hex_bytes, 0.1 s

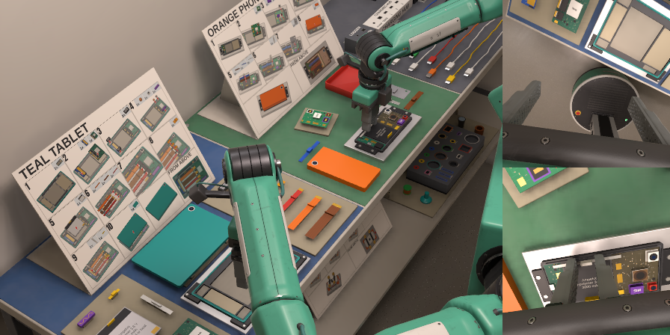R 237 1284 1607, -1 100 1, 58 0 82, 22. L -38 1091 999, 0 100 0, 34 0 94, 110. Base. Camera 1318, -3 66 75, 100 4 0

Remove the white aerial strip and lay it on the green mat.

800800800800800800FFF800800800800800800000800800800
